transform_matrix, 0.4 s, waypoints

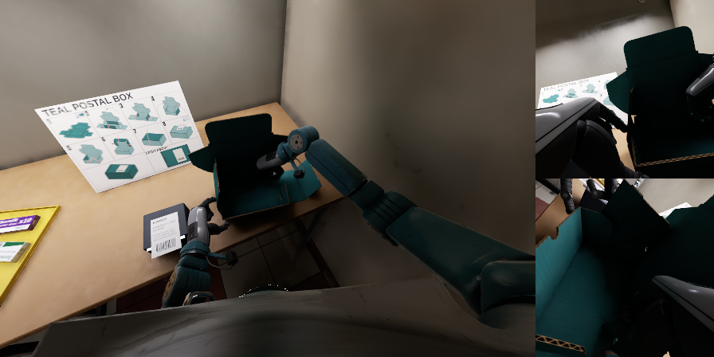R 508 -51 881, 3 -5 -100, 29 96 -4, 0, tips 18 35 106, 20 49 107, 7 45 62. L 370 116 922, 61 -32 -72, -77 -44 -46, 48, tips 15 -2 124, 17 -86 128, 6 -44 74. Base. Head -6 54. Camera 119 -8 1416, 59 -6 -81, -10 -99 0
right matrix: -0.957 0.289 0.029 0.508 0.287 0.956 -0.054 -0.051 -0.043 -0.044 -0.998 0.881; gripper: 0.000; thumb: 0.018 0.035 0.106; index: 0.020 0.049 0.107; middle: 0.007 0.045 0.062
left matrix: 0.169 -0.771 0.614 0.370 -0.840 -0.439 -0.320 0.116 0.516 -0.461 -0.722 0.922; gripper: 0.048; thumb: 0.015 -0.002 0.124; index: 0.017 -0.086 0.128; middle: 0.006 -0.044 0.074
base: 0.000 0.000 0.000
head: -0.101 0.941

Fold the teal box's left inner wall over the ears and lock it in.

right matrix: -0.959 0.284 0.018 0.506 0.283 0.957 -0.061 -0.052 -0.034 -0.053 -0.998 0.868; thumb: 0.021 0.056 0.093; index: 0.024 0.032 0.092; middle: 0.007 0.045 0.063
left matrix: 0.158 -0.782 0.603 0.377 -0.848 -0.421 -0.323 0.116 0.506 -0.460 -0.729 0.923; gripper: 0.046; thumb: 0.014 -0.003 0.124; index: 0.018 -0.083 0.128
